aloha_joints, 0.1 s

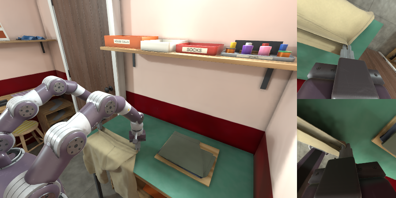R joints -1 49 8 80 -1 43 -40, 542 -182 70, -1 -1 -100, 67 -75 0, 2. L joints -1 51 4 82 0 43 -170, 547 178 67, 0 0 -100, -16 99 0, 2. Torso joints 682. Base. Camera 39 -588 717, 75 50 -43, 55 -83 1
[-0.022, 0.897, 0.068, 1.424, 0.002, 0.747, -2.959, 0.02, -0.018, 0.851, 0.134, 1.405, -0.010, 0.758, -0.703, 0.02, 0.682, 0.000, 0.000, 0.000]

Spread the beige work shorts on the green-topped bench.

[-0.022, 0.896, 0.069, 1.426, -0.002, 0.744, -2.956, 0.03, -0.017, 0.849, 0.134, 1.406, -0.011, 0.754, -0.702, 0.00, 0.682, 0.000, 0.000, 0.000]
